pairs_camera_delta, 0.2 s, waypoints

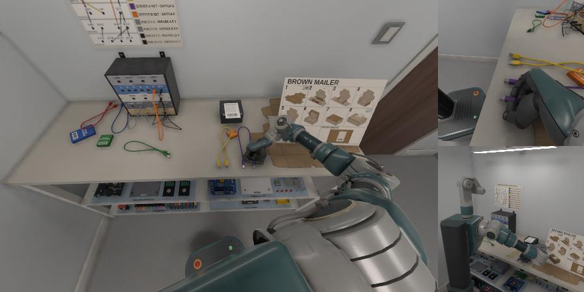R 156 86 714, -10 94 33, -99 -14 9, 2, tips 17 34 104, 19 57 103, 7 44 71, -9 40 63, -21 39 57. Base. Camera 634, 0 -58 -82

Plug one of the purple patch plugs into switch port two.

position x=+2 y=+5 z=+3 rotation rx=-1.0 ry=+0.5 rz=-0.2 grip=+12 thumb thumb_x=+0 thumb_y=-7 thumb_z=+3 index index_x=-2 index_y=+12 index_z=+6 middle middle_x=+0 middle_y=+0 middle_z=+3 ring ring_x=+0 ring_y=+0 ring_z=+3 little little_x=-1 little_y=+0 little_z=+3 | base forward=+0 left=+0 turn_left=+0.0
